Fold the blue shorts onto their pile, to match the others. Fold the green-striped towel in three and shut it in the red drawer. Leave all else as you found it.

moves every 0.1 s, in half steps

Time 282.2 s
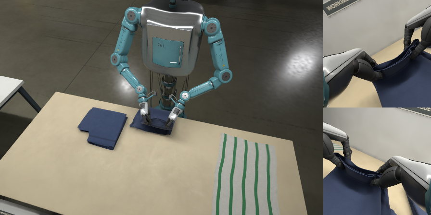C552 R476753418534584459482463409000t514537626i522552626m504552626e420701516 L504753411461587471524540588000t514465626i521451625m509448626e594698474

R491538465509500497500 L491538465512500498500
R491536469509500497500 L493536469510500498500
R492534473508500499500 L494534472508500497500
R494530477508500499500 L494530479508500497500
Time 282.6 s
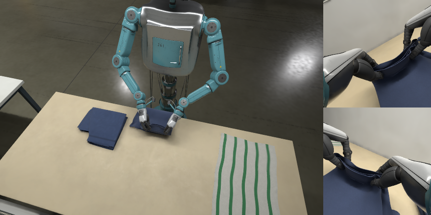C552 R475761411536586465482469407000t514537626i522552626m504552626e425699508 L502761405463590477525533591000t514465626i521451625m509448626e587698470

R496526484 L496526482506500498500
R497514491 L497514491504500499500
R499506498502500499500
R500500500
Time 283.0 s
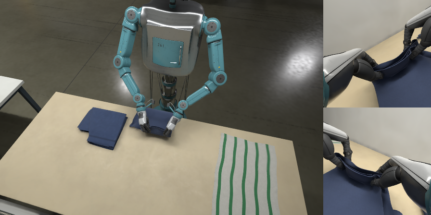C552 R474763410537587466482471406000t514537626i522552626m504552626e427699505 L502763403463591479525531592000t514465626i521451625m509448626e584697468

L502500499
hold
hold
hold
R494504500 L500504500
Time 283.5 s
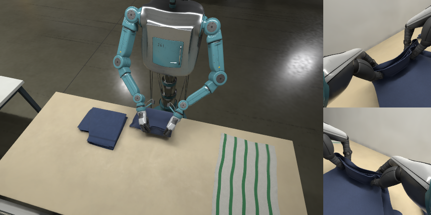C552 R474763410537587466482471406000t514537626i522552626m504552626e427698505 L502763403463591479525531592000t514465626i521451625m509448626e584697468

R489508500 L501508497
R487510500 L501510497
R487510500t505537482 L503510497t505462482i497522489
R489508500t504526488i498485493m501495496 L505508496t504472488i498513494m496506495
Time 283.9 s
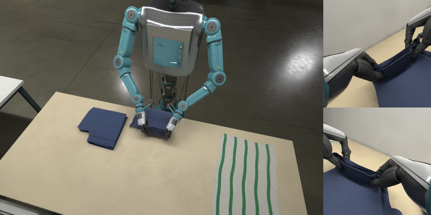C552 R473765410537587467482471406000t514537626i522552626m504552626e428699506 L502765403463590480525531592000t514465626i521450625m509448626e582698468

R490508497501502502500t502505496i499503498m500507498 L504506494t502494496i499495500m495492499
R492504495t500489499i499515500m500512500 L505504490t501510499i500484501m498486500
R493502492t499486499i497516499m500515500 L504502488t502513499i500482499m498486500
R494500489t499484500i497515499m500512501 L500500489t500515500i500483498m499488500
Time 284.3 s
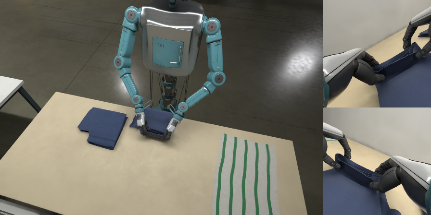C552 R471766409536587466481472406019t515530624i522564626m504564625e428699505 L502766401463591479525531592019t515471624i521437626m505436625e581698468

R498500488t500493500i498506499m500506500 L497500491t500506500i500493499m499495500
R500500487t500499500i499501500 L495500487t500501500i500499500
R499500485 L494500485
R496498482m500499500 L495498481
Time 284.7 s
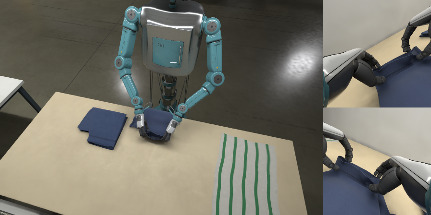C552 R471766405536587466481472406031t515524624i521570625m504570625e430698502 L501766398463591480525531592031t515476624i521430625m504430625e579697466

R494496479 L496496478
R495496474e509484473 L495496474
R493494470e510480469 L492494471
R491490469498500501500e509482473 L492490471498500501500
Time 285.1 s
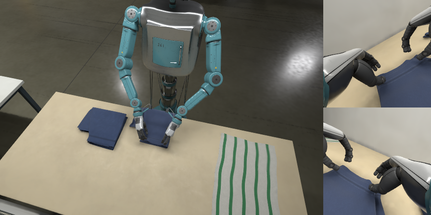C552 R469765400536587466481471406030t515524624i521570625m504569625e432695497 L500765392463591479525531592031t515476624i521430625m504430625e576696463

R492486471496500501500e511486479 L492486473496500501500
R493482475494500502500e508492486 L493480475494500502500
R494476479490500502500e502496495 L496474478490500502500
R495468487488500502500e488502507 L501468485488500502500
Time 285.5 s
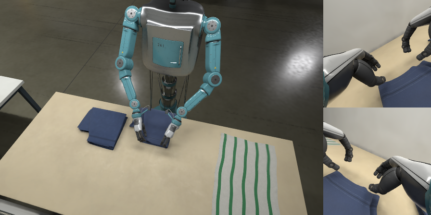C552 R468761395536586463482467407030t515524624i521570625m504569625e434693494 L499761388462589476525535590031t515476624i521430625m504430625e574695462

R494458496486500503500 L504460494486500503500
R495452510484500504500 L509452507484500504500
R497452520484500504500 L511452517485500506500
R497468516489500504500 L509468512489500504500
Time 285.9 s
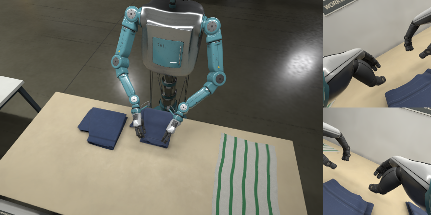C552 R467751397533582453483456412030t515524624i521570625m504569625e426694499 L500750389459585466524546586031t515476624i521430625m504431625e581696464

R500488506
hold
hold
hold
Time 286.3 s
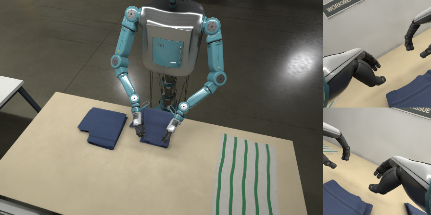C552 R467750397532582452483455412030t515524624i521570625m504569625e425694500 L500750388459584465524547585031t515476624i521430625m504431625e582696465

hold
L501500502
L501502502
hold
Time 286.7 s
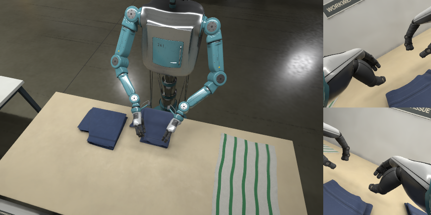C552 R467750397533582452483455412030t515524624i521570625m504569625e425694500 L501750389459584465524547585031t515476624i521430625m504431625e582696465

hold
hold
B496500500
B485500500
B471500500
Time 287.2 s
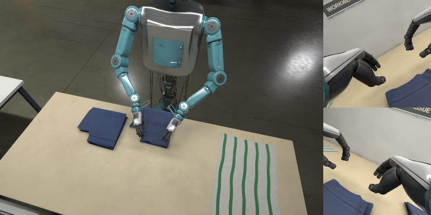C552 R467750398533582452483456412030t515524624i521570625m504569625e425694503 L501751390459584465524547585031t515476624i521430625m504431625e582696468

B457500501
B447500501
B442500500
B444500500
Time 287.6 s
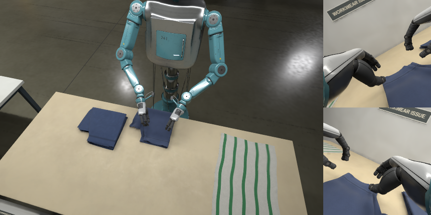C552 R473750420533582452483455412030t515524624i521570625m504569625e431694523 L507750412459584465524547585031t515476624i521430625m504431625e588696489

B450500501
B460500501
L499502496 B473500500
B488500500
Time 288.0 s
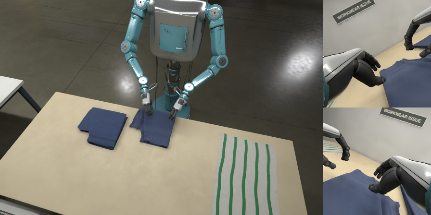C552 R478750437533581452483455412030t515524624i521570625m504569625e436694541 L512750429459584464523547585031t515476624i521430625m504431625e593696506

hold
hold
hold
hold
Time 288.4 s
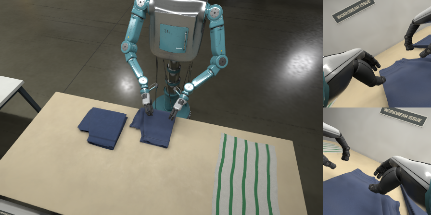C552 R478750437533582452483455412030t515524624i521570625m504569625e436694541 L512750429459584465523547585031t515476624i521430625m504431625e593696507

hold
hold
hold
hold
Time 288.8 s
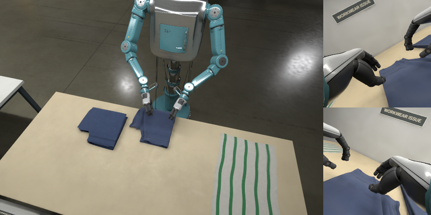C552 R478750437533582452483455412030t515524624i521570625m504569625e436694541 L512750430459584465523547585031t515476624i521430625m504431625e593696507

R500498500e493502498 L500498500e505504496
R500498500e483506495 L500498500e510508492
Re476510494 Le515514488
Re474514492 L500498500e519516487
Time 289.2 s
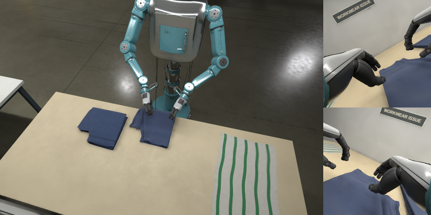C552 R478750438533581452483455412030t515524624i521570625m504569625e433695541 L512750430459584464523547585031t515476624i521430625m504431625e595698505

R500498500e472518493 Le520520484
Re469518492 Le520522484
Re471520489 Le519524482
Re473520491 Le517524483
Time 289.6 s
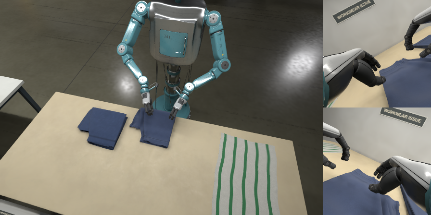C552 R479750438533582452483455412030t515524624i521570625m504569625e427699539 L512750430459584464523547585031t515476624i521430625m504431625e599702502

Re475520490 Le515524484
Re478518491 L500500500e514522484
R500500500e481514490 Le510518488
R502502499e484502486 Le508510487
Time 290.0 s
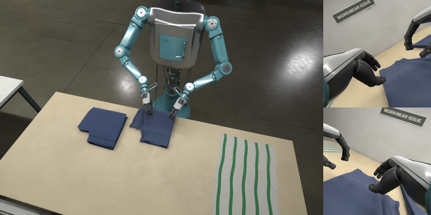C552 R479750438533582452483455412030t515524624i521570625m504569625e423703537 L512750430459584465523547585031t515476624i521430625m504431625e602707499

Re486494486 L499502498e507500485
Le504496488
R500500500 L500500500
hold
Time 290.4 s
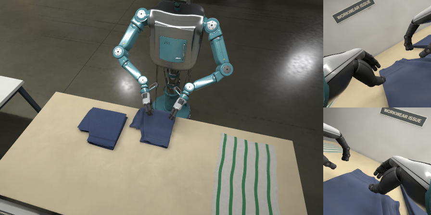C552 R479750438533582452483455412030t515524624i521570625m504569625e421703535 L512750430459584464523547585031t515476624i521430625m504431625e603707497

hold
hold
R492508503499502503500 L496510501
R484514508498504507500 L492518503497500499500
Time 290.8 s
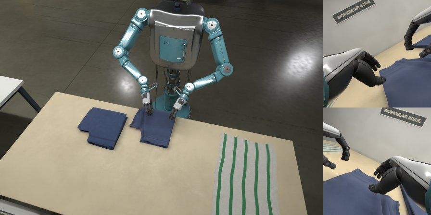C552 R478750438532582452483455412030t515524624i521570625m504569625e421703535 L512751430459584464523547585031t515476624i521430625m504431625e603707497

R476520511499506509500 L489524506497498497500
R474524511499508509500 L488528507
R472530510498508511500 L489534506497498497500
R474534511498508513500 L489536506497498497500
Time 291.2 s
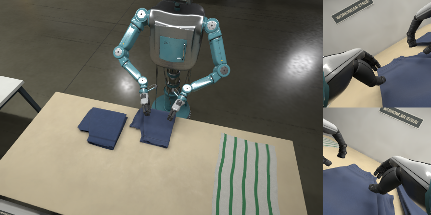C552 R472755440524583449482453414030t515524624i521570625m504569625e420705538 L510756431461584462523549584031t515476624i521430625m504431625e599711499

R480536509498510513500 L491538505497498497500
R486538507498510511500 L492538503497498497500
R487540505498506507500 L494540502
R491542503 L498538501
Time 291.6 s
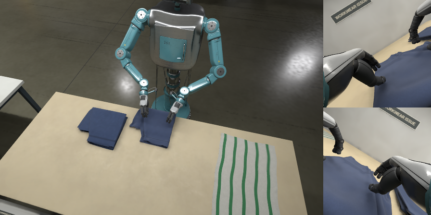C552 R468763442514584447481450416030t515524624i521570625m504569625e423709540 L508765432463584460523550584031t515476624i521430625m504431625e594715502

R492540503 L498534501
R494536502 L499532503
R497532499 L500528500
R498528501 L500524500
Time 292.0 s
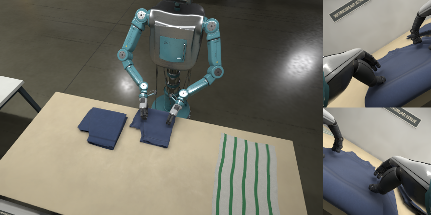C552 R467771442514584447481450416030t515524624i521570625m504569625e427712541 L508771432463584460523550584030t516475624i521430625m504431625e591717504

R500516506 L502514506
R502512510501500502500 L503510509t499502501
R502510512t499495502 L502508512t499504501
R504508516t499493502 L503506514t498507502
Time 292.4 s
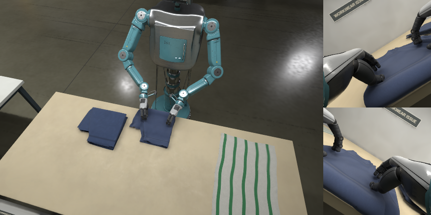C552 R467772443513584447481450416024t516530623i521570625m504569625e427713542 L508772433463584460523550584025t516470623i521430625m504431625e591718505

R504506516t498490502 L504506516t498509502
R504506516t498488502 L505506515t498510502
R504506516t498487502 L505506515t499511502
R504508516t498486502 L505506515t499512501
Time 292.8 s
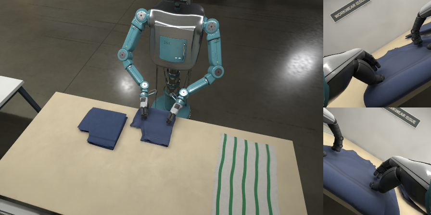C552 R468772446513584447481449416024t516530623i521570625m504569625e426713544 L509772436463584460523550583025t515470624i521430625m504431625e593718506

R504508518t498485502 L504506518t499513501
R504508518t498485502 L504508518t498513501
R504510518t498484502 L504508516t498513501
R504510516t498484502 L505508515t498513502
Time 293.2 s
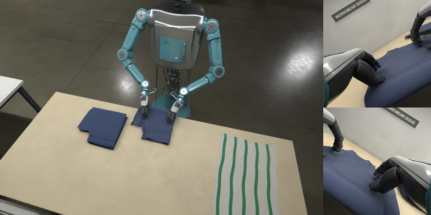C552 R469772449513584447481449416026t516528624i521570625m504569625e425714546 L509772439463584460523550583028t515473624i521430625m504431625e595719508

R502510518t498484502 L505508515t498513502
R504510518t497483501 L505510515t498513502
R502512512t497483501 L504510511t498513501
Rt497483501
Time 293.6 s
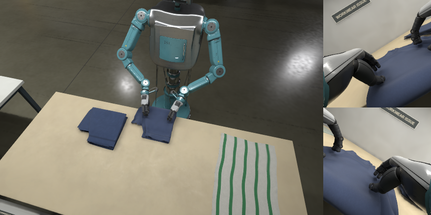C552 R469772451513583447481449416028t516526624i521570625m504569625e424714547 L510772441463584460523550583029t515474624i521430625m504431625e596719509

Lt498514501
Rt497483501
R500510506 L501508502t498514501
R498500507t497482501 L501498504499500498500t498515501
R495488508500500500500 L501486504
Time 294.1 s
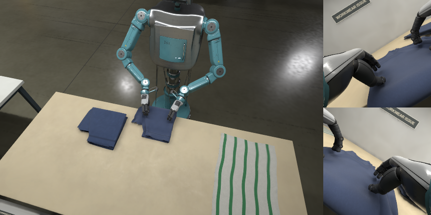C552 R469771451514584447481450416032t515523624i521570625m504569625e423714547 L510771441463584460523550583032t515477624i521430625m504431625e596719509

R496476506498500501500t497485501 L501476502498500501500
R498470505496500501500t497491500 L501468502496500501500t499507500
R499464503494500502500t498498500 L501464502494500502500t499501500
R501464504494500502500t500500499i500507500m500507500 L501464504492500503500t500499500i500494500m500494500
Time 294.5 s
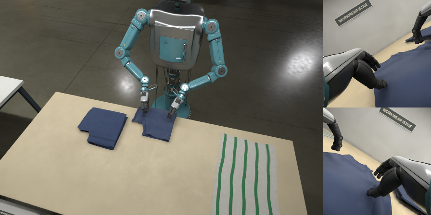C552 R469765452513583445481448417045t512510625i521570625m504569625e420712549 L510765442463583458523552582043t514488625i521430625m504431625e599718508

R503468508492500503500t502500499i500512500m500513500 L501470508490500502500t501501499i500489500m500488500
R502474512488500502500t502495499i500516500m500517500 L505474513488500502500t501506499i500484500m500484500
R504478522482500504500t502490500i500517500m500518500 L506476523482500504500t501512499i500483500m500483499
R510480533477500506500t501490500i500513500m500513500e497510527 L508480533477500506500t501512500i500486500m500486500
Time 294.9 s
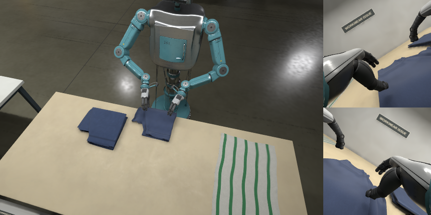C552 R469758456511577437483439423071t515504624i521590626m504590626e418712552 L511758445461576449521562576069t515495624i521411625m504411625e602718510

R511482543471500508500 L511482543470500506500
R511486549467500508500 L513484546467500508500
R512490551465500509500 L511490549467500508500
R513494548465500509500 L511496549467500510500
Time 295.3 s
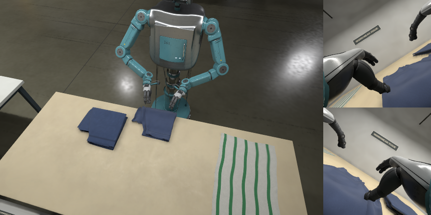C552 R472754465506560420487421440080t515499624i521594625m504594625e419716559 L514755455457560433517578559081t515501624i521406625m504405626e605721519

R513500542467500508500 L509502543467500510500
R511504536469500507500 L509506537469500507500
R507508531470500506500 L505508532470500506500
R506512530472500506500 L506510530471500508500
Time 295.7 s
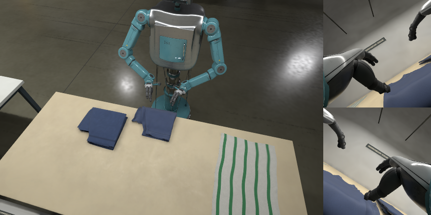C552 R473754472504543410491410457080t515499624i521594625m504594625e423720563 L515755461455544422513589543081t515501624i521406625m504405626e604724524

R508514527473500508500 L506512528473500508500
R509514524475500507500 L505514526474500505500
R506516521477500506500 L506516521476500504500
R505518519479500506500 L505518519479500506500
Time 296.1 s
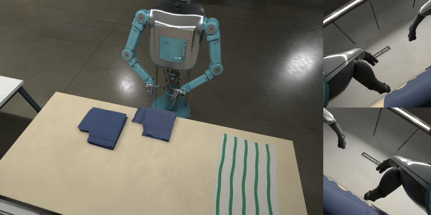C552 R475757477502524403496403476080t515499624i521594625m504594625e429724563 L517757467452524415508597523081t515501624i521406625m504405626e598726526

R504518518481500505500 L504518516481500505500
R504516516482500504500 L504516516482500504500
R502516512484500504500 L502516512484500504500
R503516509486500503500 L502516510486500503500
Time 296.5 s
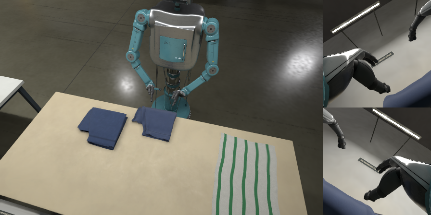C552 R476760480502512401499401488080t515499624i521594625m504594625e437726562 L517760470452513413505599511081t515501624i521406625m504405626e591729527

R502510506 L502510506
R501504502498502501500 L501504502498500501500
hold
hold
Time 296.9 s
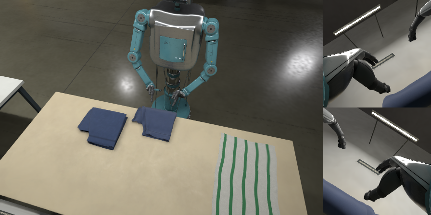C552 R476761481501509400500400491080t515499624i521594625m504594625e440727561 L517761470451509413504600508081t515501624i521406625m504405626e588729527

R500500500
hold
L502500499
L501500497
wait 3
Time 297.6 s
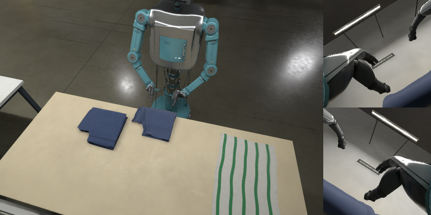C552 R476761481501509400500400491080t515499624i521594625m504594625e440727561 L517761470451509413504600508081t515501624i521406625m504405626e588729527

R500504500e501506504 L500504500e498506507
R500518500e509526524 L500518500e499526526
R501536502e518550543 L499536503e495546540
R501550502e526560542 L499550503e490556542
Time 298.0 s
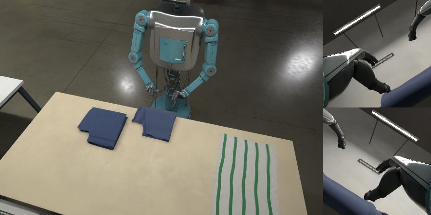C552 R476765481501509400500400491080t515499624i521594625m504594625e442733566 L517765470451509413504600508081t515501624i521406625m504405626e588734532

R500556500e532560531 L500554500e481556537
R500552500e528554524 L500552500e485552529
R498544501e520552525 L502544499e490548525
R500534500e514548527 L500536500e497546527
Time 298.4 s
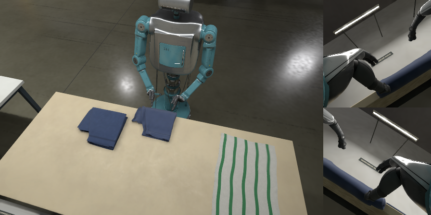C552 R476775481501509400500400491080t515499624i521594625m504594625e448744571 L517775470451509413505600508081t515501624i521406625m504405626e585745538

R500522500e513542531 L500522500e502540529
Re513522523 L500506500e499522522
hold
hold
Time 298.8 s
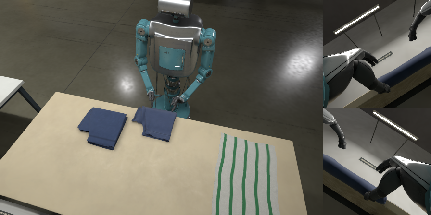C552 R476778481501509400500400491080t515499624i521594625m504594625e450750576 L517778470451509413504600508081t515501624i521406625m504405626e585750543

hold
hold
R495502491t500502500i500499500 L497502492t500499500i500501500
R489502483498498501500t500508501i500495501m500498500 L495504485500498500500t500493501i500505501m500502500
